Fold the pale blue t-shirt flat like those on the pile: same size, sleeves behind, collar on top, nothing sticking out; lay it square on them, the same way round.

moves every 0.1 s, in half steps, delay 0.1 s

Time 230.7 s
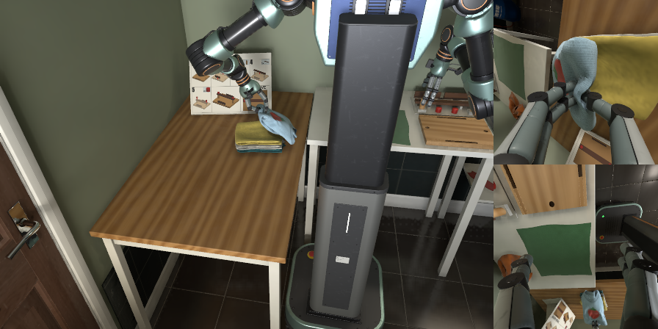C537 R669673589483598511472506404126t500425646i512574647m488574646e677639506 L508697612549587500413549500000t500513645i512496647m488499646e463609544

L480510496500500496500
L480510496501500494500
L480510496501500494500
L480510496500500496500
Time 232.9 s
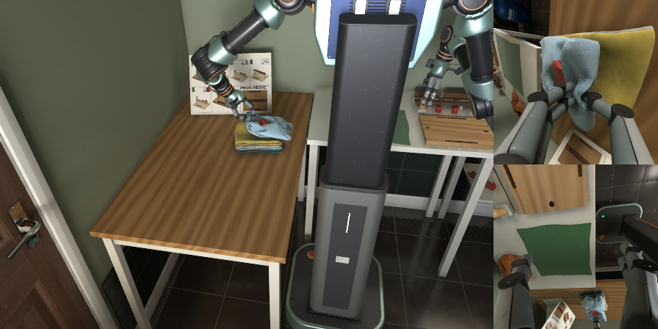C537 R669673589483598511472506404126t500425646i512574647m488574646e677639506 L495705612558581500419558500000t500513645i512496647m488499646e466615546

L491502509498500496500
L489502509
L489502507500500496500
L485504504
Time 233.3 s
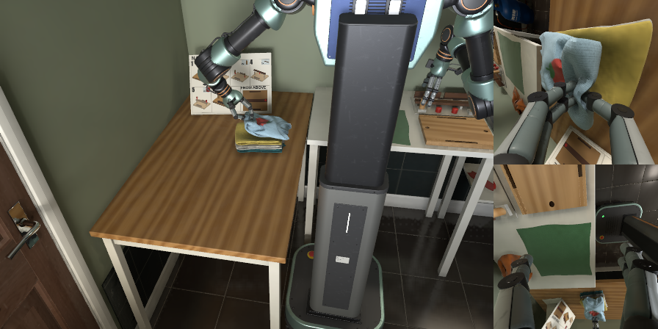C537 R669673589483598511472506404126t500425646i512574647m488574646e677639506 L493706615560580499420560500000t500513645i512496647m488499646e469617548

L486504502500500496500
L486504502500500496500
L486504500500500496500
L486504502500500496500
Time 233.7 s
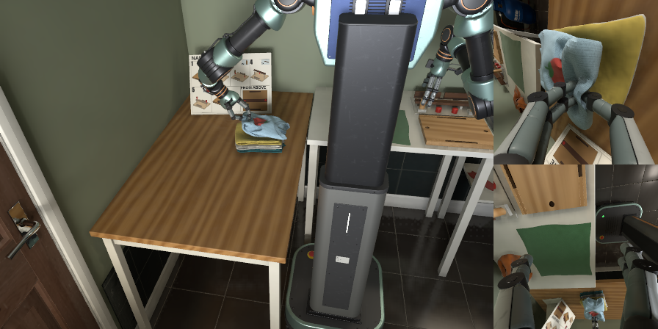C537 R669673589483598511472506404126t500425646i512574647m488574646e677639506 L490707616562578500422562500000t500513645i512496647m488499646e471619552

L486504500500500496500
L486506500500500496500
L486506498500500496500
L488504501500500496500
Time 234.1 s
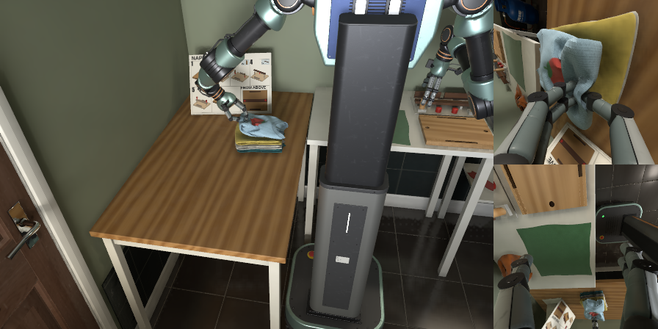C537 R669673589483598511472506404126t500425646i512574647m488574646e677639506 L487709616565576500424565500000t500513645i512496647m488499646e472620554

L490502499
L492504499500500498500
L492502497
L496500498
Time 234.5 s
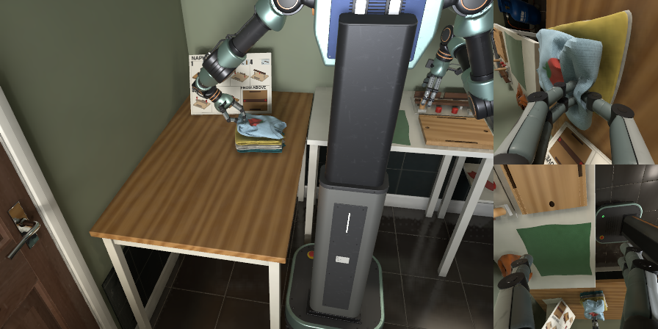C537 R669673589483598511472506404126t500425646i512574647m488574646e678639506 L485710617566575500425566500000t500513645i512496647m488499646e474621557

hold
hold
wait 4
L500498498500500498500
hold
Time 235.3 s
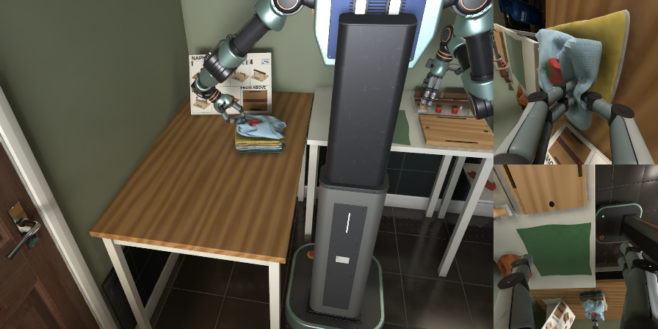C537 R669673589483598511472506404126t500425646i512574647m488574646e677639506 L485710617567575500425567500000t500513645i512496647m488499646e474622558

L500498498
L500500496
L499502494500500498500
L499502492500500496500
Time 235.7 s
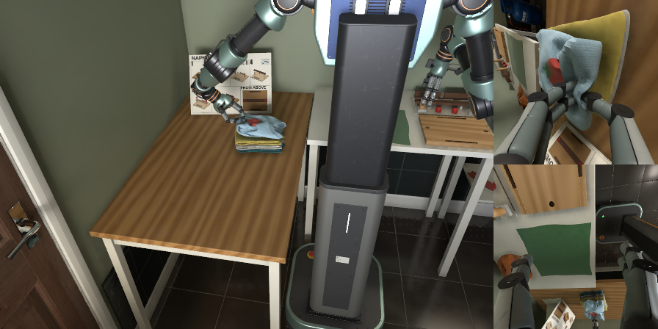C537 R669673589483598511472506404126t500425646i512574647m488574646e677639506 L484710616567574500426567500000t500513645i512496647m488499646e474622558

L499502492500502496500
L499504490500502496500
L497506490499500494500
L497506490499500494500
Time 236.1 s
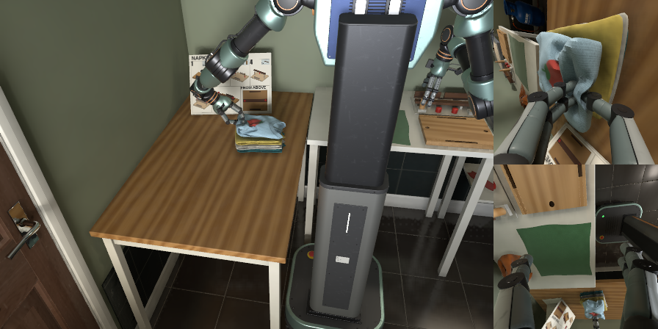C537 R669673589483598511472506404126t500425646i512574647m488574646e677639506 L484712615570572499428570501000t500513645i512496647m488499646e476623560

L499506488501500494500
L499504488500500496500
L499504488500500496500
L499504490
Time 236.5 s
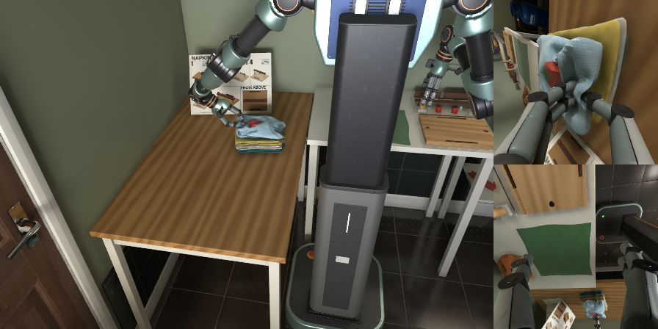C537 R669673589483598511472506404126t500425646i512574647m488574646e677639506 L484713613572569499431572500000t500513645i512496647m488499646e478624562

L499506490500500498500
L499506490500500496500
L501504492
L501502492
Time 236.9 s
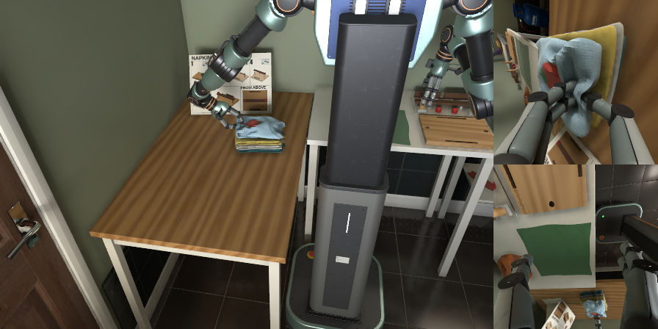C537 R669673589483598511472506404126t500425646i512574647m488574646e677639506 L483714612574567500433574500000t500513645i512496647m488499646e479624564

hold
hold
hold
hold
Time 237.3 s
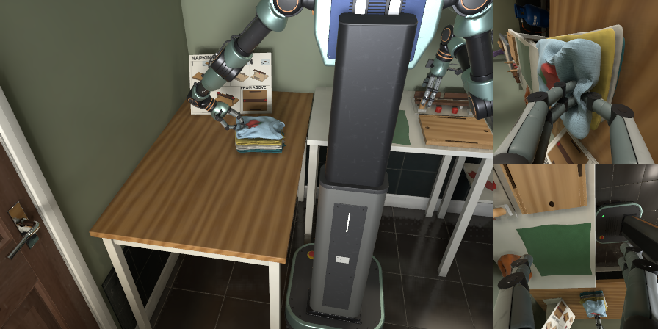C537 R669673589483598511472506404126t500425646i512574647m488574646e678639506 L483715611574567500433574501000t500513645i512496647m488499646e479624565

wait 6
L504498496t500484492i500513493m500511493
L506496497t500500498i500496498m500493499
L506494497t500518501i500481500m500474501
L504494498500500498500t500525501i500476500m500469501
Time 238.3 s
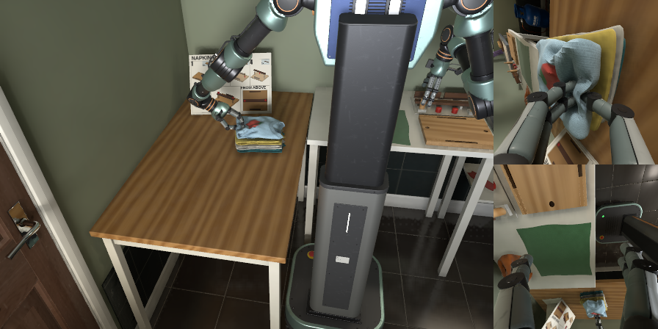C537 R669673589483598511472506404126t500425646i512574647m488574646e678639506 L484715611574567499433574500000t500513644i512494647m488498646e479624564

L504494498t500526501i500473500m500473500
Lt500513500m500483499
L500496498500500502500t500509501i500490500
L498496498t500508501
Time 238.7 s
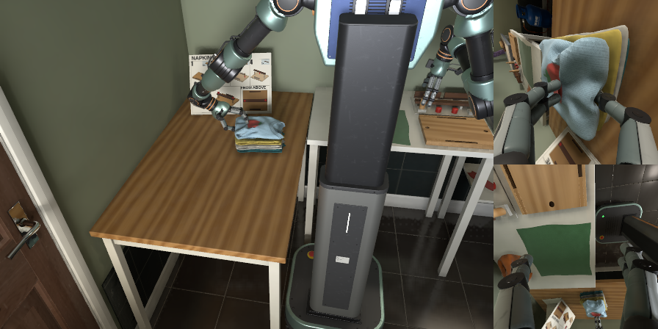C537 R669673589483598511472506404126t500425646i512574647m488574646e677639506 L485713611575566500434575500049t500533645i512467646m488467646e479624563

L496496498500500502500m500499500
L494496497t500507501
L492496497500500502500
L488494497
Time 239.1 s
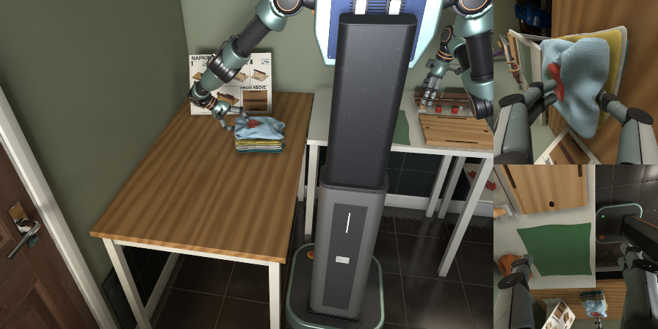C537 R669673589483598511472506404126t500425646i512574647m488574646e677639506 L484713611574567499433574500056t500537645i512464647m488464646e478624561

L486494496500500504500
L484494496
L486494496502500502500t500498500
L486494498502500504500t500496500
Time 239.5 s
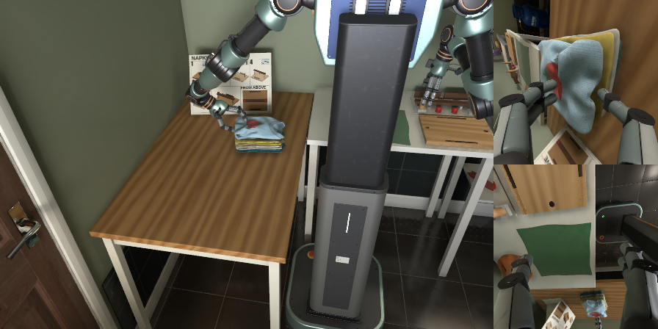C537 R669673589483598511472506404126t500425646i512574647m488574646e678639506 L481712611573569499431573500061t500542646i512464647m488464646e476623561

L486494498
L484494498499500506500
L480494498499500506500
L478494498501500508500
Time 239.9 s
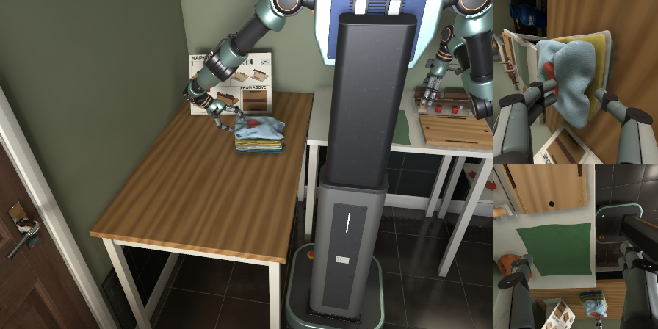C537 R669673589483598511472506404126t500425646i512574647m488574646e678639506 L478711611571571499429571500057t500538646i512464647m488464646e475622561

L478496500501500506500
L480496498499500506500
L480494498499500506500
L480494498501500506500
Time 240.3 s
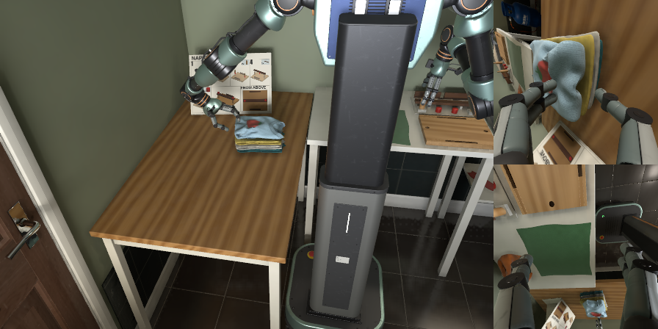C537 R669673589483598511472506404126t500425646i512574647m488574646e678639506 L473711611568574499426568500057t500538646i512464647m488464646e474620561

L484494498501500506500
L486492498499500508500
L486490496499500508500
L488488497501500508500
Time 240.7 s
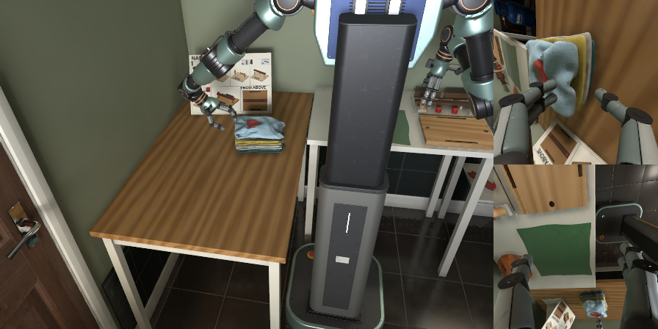C537 R669673589483598511472506404126t500425646i512574647m488574646e677639506 L470710611564577499423564500057t500538646i512464647m488464646e472619560

L490486497501500508500
L492486499501500510500
L492486499501500508500
L492486497501500506500
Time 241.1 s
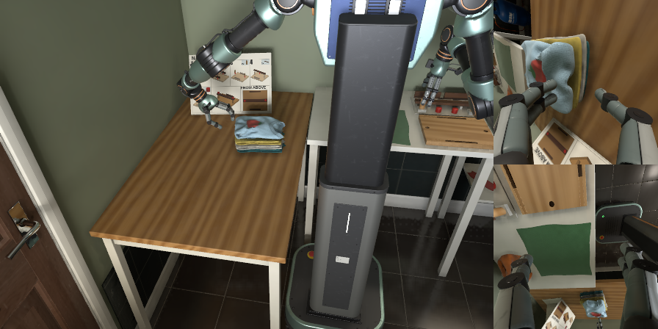C537 R669673589483598511472506404126t500425646i512574647m488574646e678639506 L467708611559581499419559500057t500538646i512464647m488464646e469616556

L496490498500500504500
hold
hold
hold
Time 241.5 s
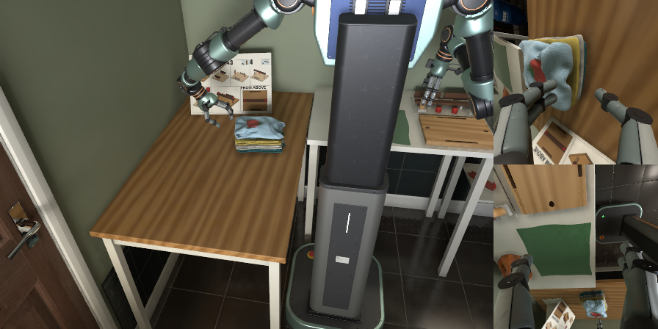C537 R669673589483598511472506404126t500425646i512574647m488574646e677639506 L466707611556583499417556500057t500538646i512464647m488464646e467613555

L504492496502500502500t500504500i500496500m500496501
L506486497t500512500i500487500m500487501
L510482497500500504500t500520499i500479500m500479500
L512480497500498504500t500524500i500477500m500477500
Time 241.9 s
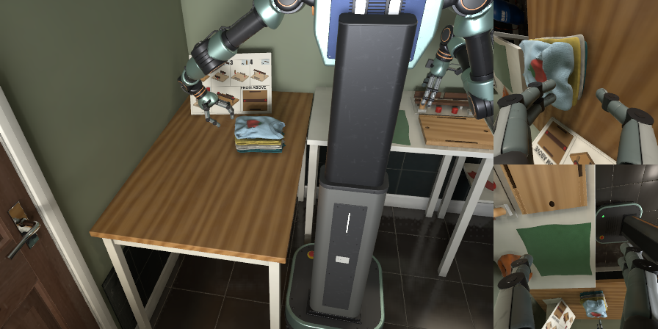C537 R669673589483598511472506404126t500425646i512574647m488574646e677639506 L466706611556583499417556501065t500542646i512460647m488460647e465612553

L514480498502498504500t500516499m500484499
L517478496502500504500t500509499
L519478494502500504500
L521478494502500504500t500501500
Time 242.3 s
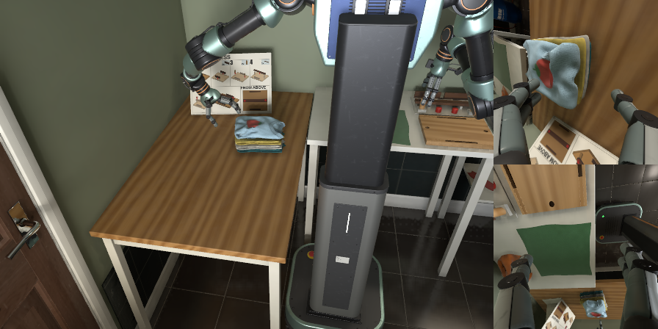C537 R669673589483598511472506404126t500425646i512574647m488574646e677639506 L469702611553585500415553500108t500564646i512438647m488438647e461606550

L523480494499500506500
L525480495499500506500t500499500
L529482491501500508500t500499500
L531484491501500508500
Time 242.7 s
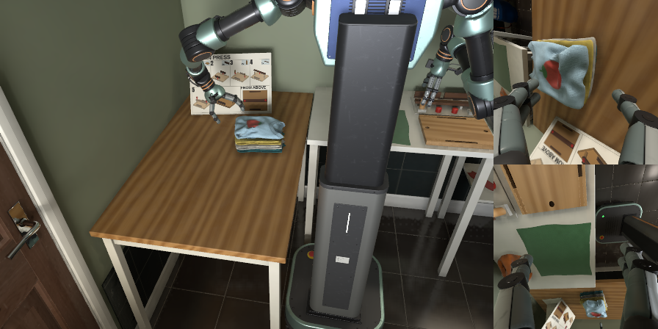C537 R669673589483598511472506404126t500425646i512574647m488574646e677639506 L473698610549587500413549500110t500565645i512437647m488437647e457598548

L533486490501500510500
L533486492501500510500
L535486490499500510500
L535488490499500510500
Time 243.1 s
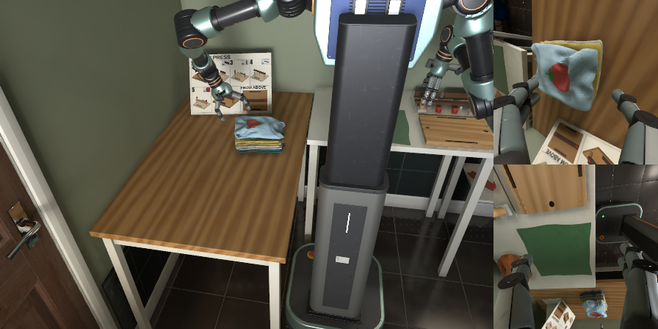C537 R669673589483598511472506404126t500425646i512574647m488574646e677639506 L480696608543590500410543500109t500564645i512437647m488437646e453587551

L538490488501500512500
L538492488501500512500
L536494488501500512500
L535496490500500514500
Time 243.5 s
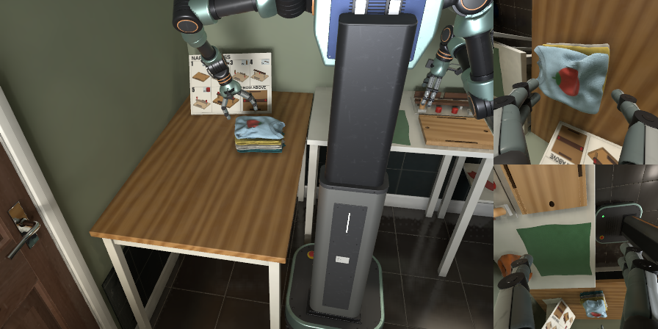C537 R669673589483598511472506404126t500425646i512574647m488574646e677639506 L487694607535594500406535500109t500564645i512437647m488437646e452578558

L533496490500500514500
L533496490500500516500
L530498485500500516500
L529498489500500516500
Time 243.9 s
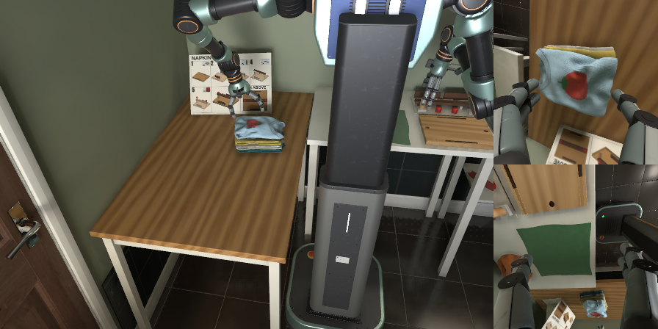C537 R669673589483598511472506404126t500425646i512574647m488574646e678639506 L494694604524597500403524500109t500564645i512437647m488437646e452583553

L527498491500500516500
L527498493500500514500
L523498490500500514500
L521498490501500512500
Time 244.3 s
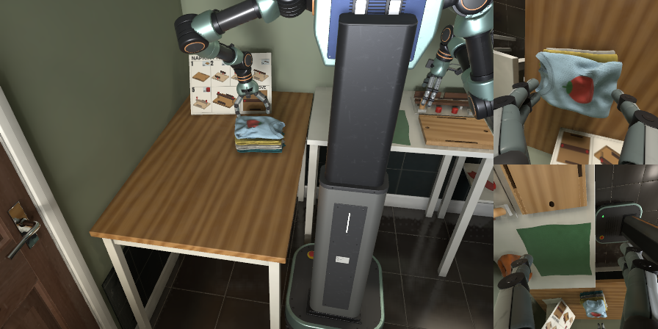C537 R669673589483598511472506404126t500425646i512574647m488574646e677639506 L499694603515599500401515500109t500564645i512437647m488437646e455593546

L519498492501500510500
L515498494501500508500
L509498495
hold
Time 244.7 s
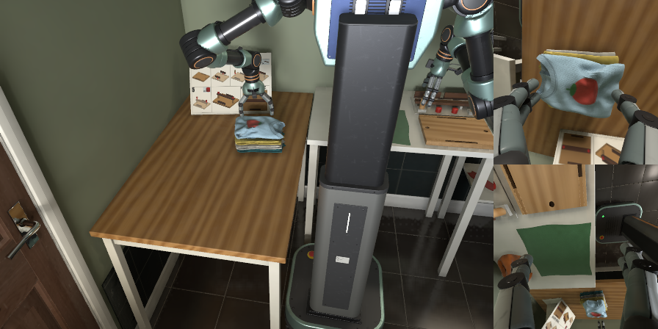C537 R669673589483598511472506404126t500425646i512574647m488574646e677639506 L503694602507600501400507500109t500564645i512437647m488437646e459603540

hold
hold
L496502496t500492500i500507500m500509500
L494504495500500502500t500488500i500511500m500512500
L493508493i500511500m500512500
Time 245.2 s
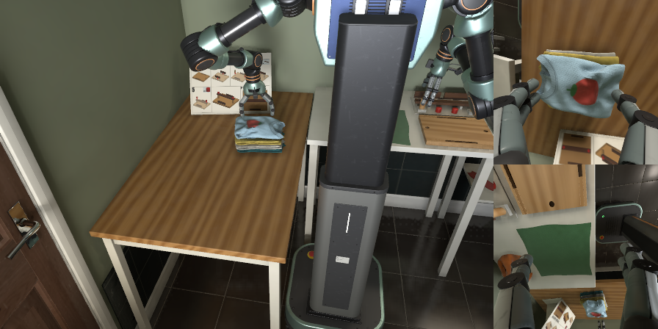C537 R669673589483598511472506404126t500425646i512574647m488574646e677639506 L503694602507600501400507500107t500562645i512438647m488439647e459603540

L491510493500500502500t500493500i500511500m500512500
L487512493500500502500t500496500i500510500m500505500
L487514493500500504500t500496500i500504500m500505500
L487516491t500494500i500504500m500503500
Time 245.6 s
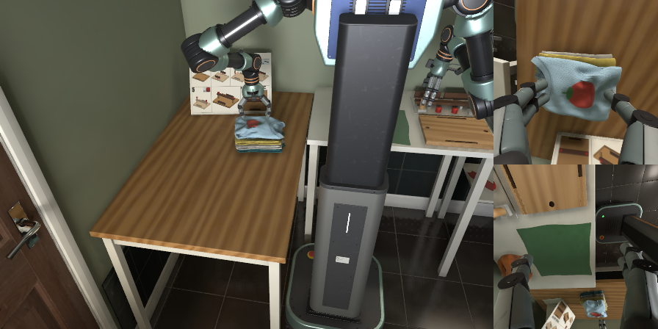C537 R669673589483598511472506404126t500425646i512574647m488574646e677639506 L500697601505600500400505500080t500551645i512454647m488453646e460605538

L489518491500500502500t500499501i500504500m500506500
L487518493500500504500t500501500i500502500m500502500
L489520495t500501500m500501500
L489520495500500504500t500490499i500507499m500506500
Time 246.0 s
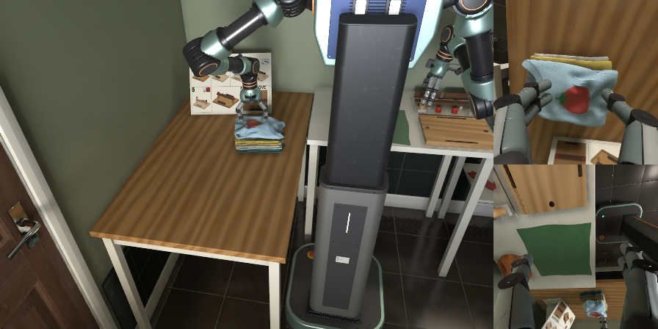C537 R669673589483598511472506404126t500425646i512574647m488574646e677639506 L498700599503600500400503500074t500549646i512457647m488457646e462607537

L489522493t500497500i500499500m500499500
L489520493t500495500i500502500m500502500
L489522493502500502500t500502500i500496500m500497500
L490522495502500504500
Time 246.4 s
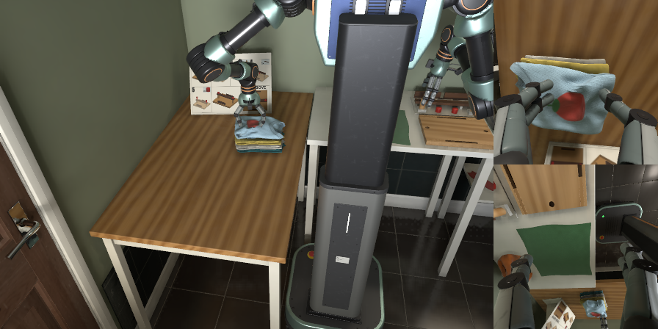C537 R669673589483598511472506404126t500425646i512574647m488574646e677639506 L495705598502600499400502500068t500544646i512458647m488459647e464611534

L494522495i500498500
L498520498500500502500
L500520498m500499500
L502518498
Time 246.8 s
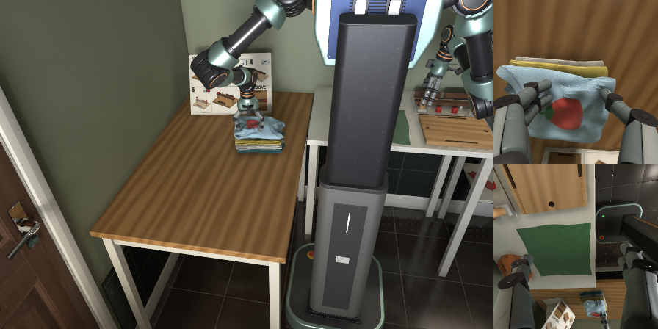C537 R669673589483598511472506404126t500425646i512574647m488574646e677639506 L494710598500600500400500500071t500545645i512456647m488457646e468615532

L500516498
L500512498
L500510498
L500506498
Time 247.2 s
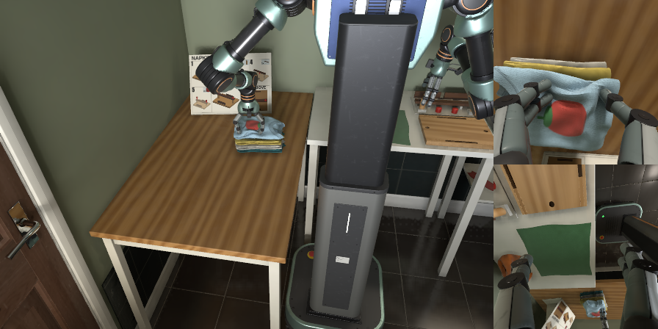C537 R669673589483598511472506404126t500425646i512574647m488574646e677639506 L494714598500600500400500500071t500545645i512456647m488457646e471619531

hold
hold
hold
Lm500499500
hold
L500500500
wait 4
L500500498
hold
L500502498
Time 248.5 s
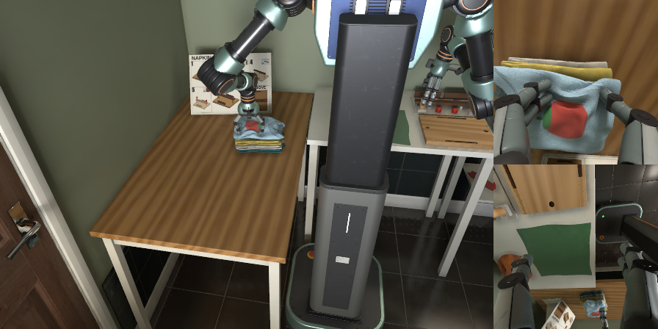C537 R669673589483598511472506404126t500425646i512574647m488574646e677639506 L494715598500600500400500500072t500545645i512456647m488456646e472620531

hold
Lm500499501
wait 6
L500502498500498500500t500510500i500490500m500490499
L500502498500496500500t500516500i500483500m500483499
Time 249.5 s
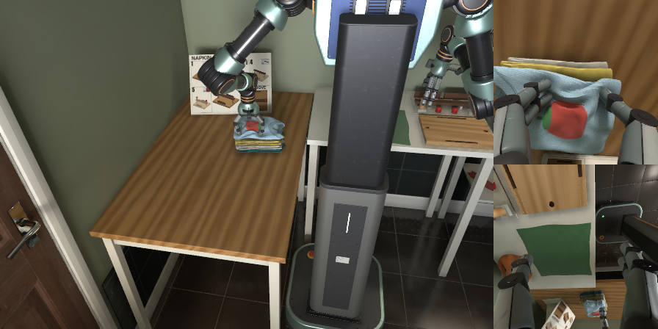C537 R669673589483598511472506404126t500425646i512574647m488574646e677639506 L494715598500600500400500500072t500545645i512456647m488456647e472620531

L502500498500496500500t500517499i500486499m500482498
L502498498500496500500t500513499i500494499m500486498
L502498498500494500500
L502500496500494500500i500501500
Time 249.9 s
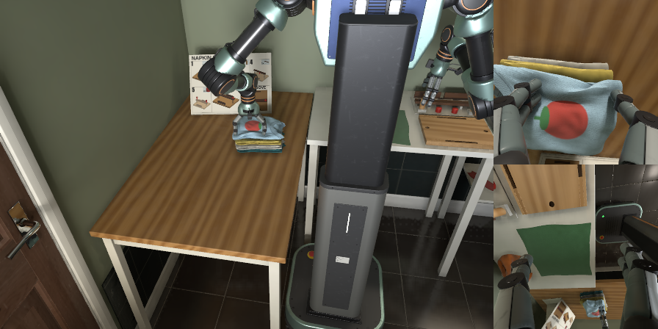C537 R669673589483598511472506404126t500425646i512574647m488574646e677639506 L494715598500600500400500497106t500563645i512442646m488438646e473621531

L502500496500494500500t500496500m500499500
L502500496500494500500t500494501m500503501
L502500496500494500500t500492501i500503501m500505502
L502500496500494500500t500489501i500507501m500510502
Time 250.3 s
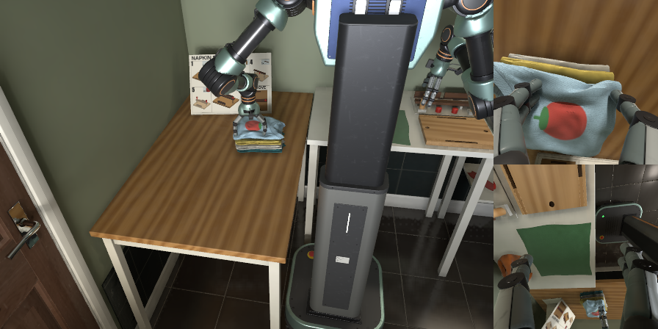C537 R669673589483598511472506404126t500425646i512574647m488574646e677639506 L494715597500600499400500493104t500561645i512443646m488437646e473621530

L502500498500494500500t500485501i500512501m500513502
L500500498500494500500t500484501i500512501m500514502
L500500498t500490500m500509501
Lt500497500i500503500m500505500
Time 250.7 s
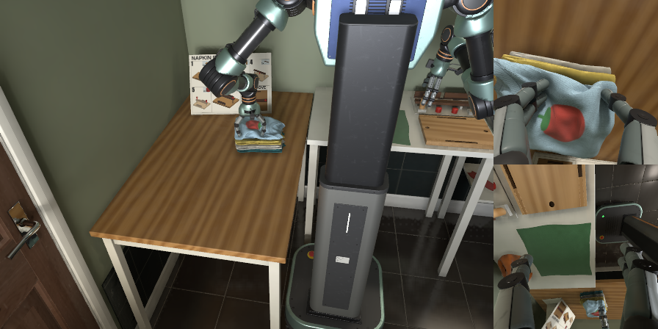C537 R669673589483598511472506404126t500425646i512574647m488574646e677639506 L495716597500600499401500489077t500545647i512454648m488449648e473621530

L500502498t500502499m500502499
Li500500499
Li500501499m500502499
Lm500503499
Lt500499500i500502500m500504500
hold
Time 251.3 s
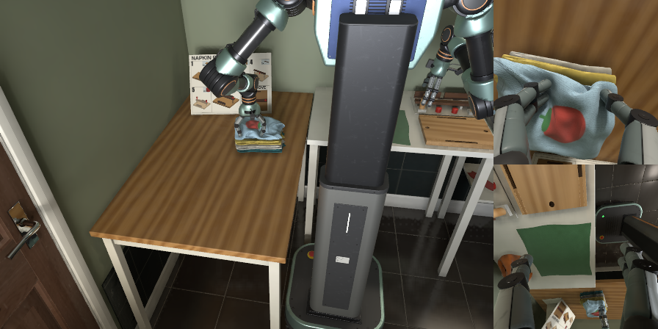C537 R669673589483598511472506404126t500425646i512574647m488574646e677639506 L495716597500600499401500489074t500545646i512456647m488451647e474621530

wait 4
Lm500502500
Lt500501500
L500496498t500503500i500498500m500499500
L500494498t500508500i500491500m500495500
L500492500t500512500i500486500m500491500
L500492500t500511500i500487500m500491500
hold
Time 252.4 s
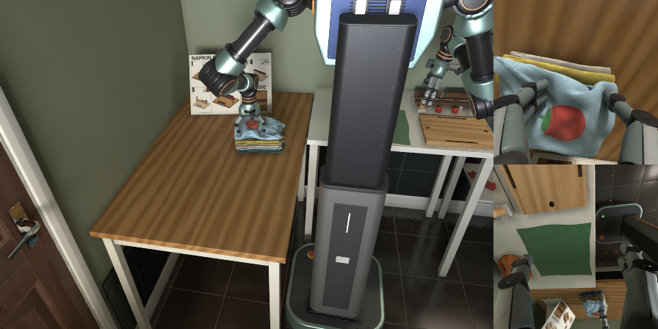C537 R669673589483598511472506404126t500425646i512574647m488574646e677639506 L495715597500600499401500489086t500552646i512450647m488448647e473621530

Lm500497500
Lm500499500
hold
hold
L500498498
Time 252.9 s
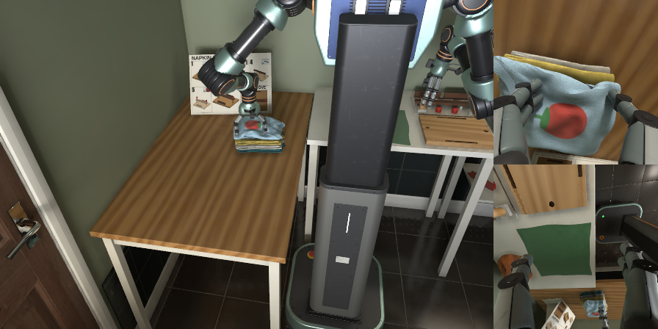C537 R669673589483598511472506404126t500425646i512574647m488574646e677639506 L495714597500600499401500489099t500559646i512442647m488442647e473620530

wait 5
L500492498t500507500i500493500m500493500
L502484498t500512500i500488500m500488500
L502480500
L502480500502500500500
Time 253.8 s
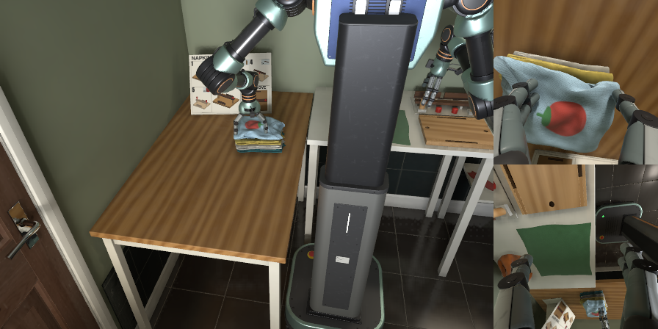C537 R669673589483598511472506404126t500425646i512574647m488574646e677639506 L495712597500600499401500489120t500569646i512432647m488431647e471618531

L502480500t500502500
L502478500502502500500
L502478502
L504480504500502500500
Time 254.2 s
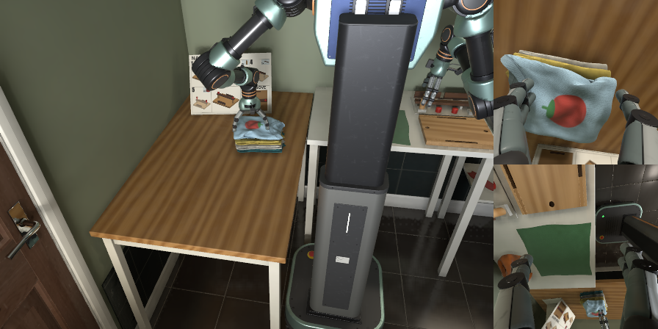C537 R669673589483598511472506404126t500425646i512574647m488574646e677639506 L495709598500600501401500489124t500571646i512430647m488430647e468616531

L505482509500504500500
L506480515500506500500
L506480519
L508482521500504500500
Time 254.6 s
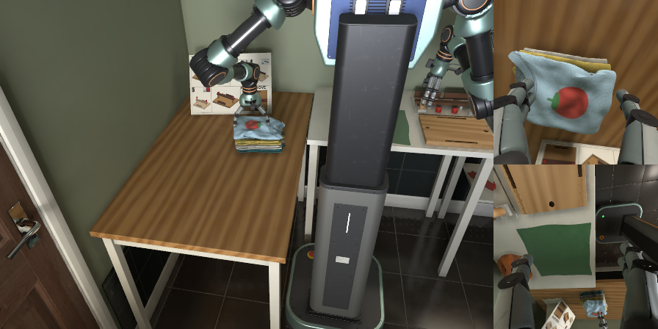C537 R669673589483598511472506404126t500425646i512574647m488574646e677639506 L496705600500600500400500492124t500571646i512430647m488430647e467614533

L509484525500506500500
L511486527500506500500
L509492525500506500500
L509496525500506500500
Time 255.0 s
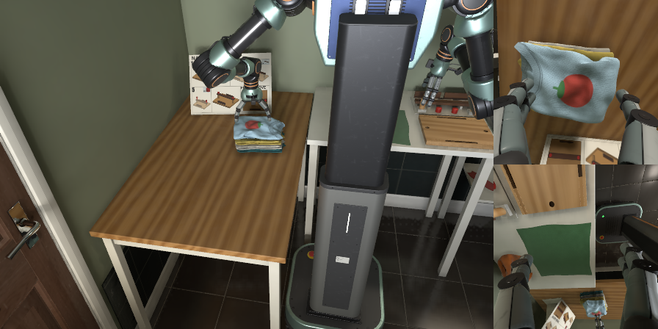C537 R669673589483598511472506404126t500425646i512574647m488574646e677639506 L498702606500600500400500496124t500571646i512430647m488430647e468616537

L509498525500506500500
L509498525
L506498517500504500500
hold
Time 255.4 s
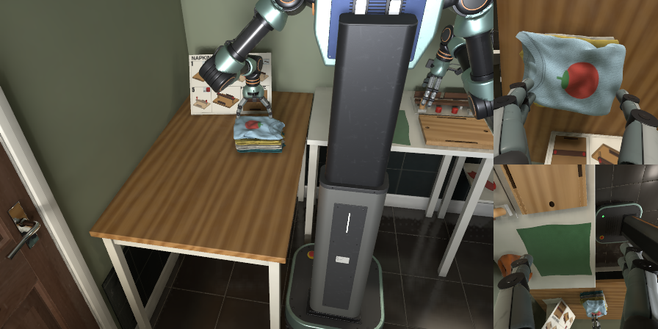C537 R669673589483598511472506404126t500425646i512574647m488574646e677639506 L500702611500600500400500499124t500571646i512430647m488430647e472622539

hold
L500500496
hold
L502500504
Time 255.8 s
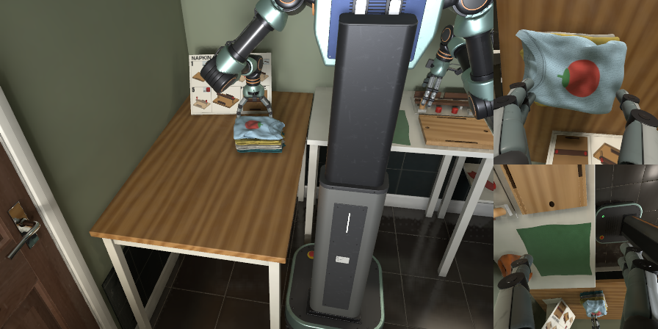C537 R669673589483598511472506404126t500425646i512574647m488574646e677639506 L500702612500600500400500500124t500571646i512430647m488430647e473622540

L505498511502502500500
L506500515
L506500517500504500500
L508504517500504500500
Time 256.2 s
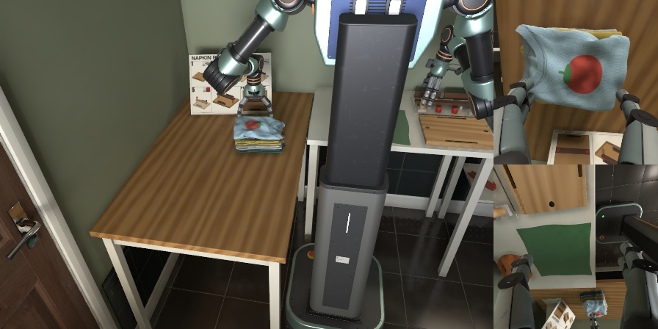C537 R669673589483598511472506404126t500425646i512574647m488574646e677639506 L501703615500600500400500502124t500571646i512430647m488430647e476625541

L508504515500504500500
L506508515500504500500
L506508515500504500500
L505514511500504500500
